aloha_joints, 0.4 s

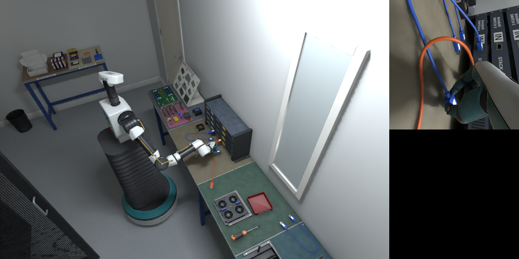R joints 10 43 88 70 -51 -85, 534 -438 31, 57 -24 -79, 45 89 6, 7, tips 13 30 125, 15 60 126, 7 44 64, -10 42 57, -22 41 52. Torso joints 403. Base. Camera -241 -1477 1564, 36 62 -70, 83 -55 -6
[0.168, 0.745, 1.539, 1.224, -0.888, -1.481, 0.08, 0.013, 0.030, 0.125, 0.015, 0.060, 0.126, 0.007, 0.044, 0.064, -0.010, 0.042, 0.057, -0.022, 0.041, 0.052, 0.403, 0.000, 0.000, 0.000]

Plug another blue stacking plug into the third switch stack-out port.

[0.089, 0.962, 1.693, 1.374, -0.867, -1.381, 0.00, 0.016, 0.041, 0.123, 0.017, 0.050, 0.123, 0.007, 0.045, 0.063, -0.010, 0.042, 0.056, -0.022, 0.042, 0.051, 0.403, 0.000, 0.000, 0.000]
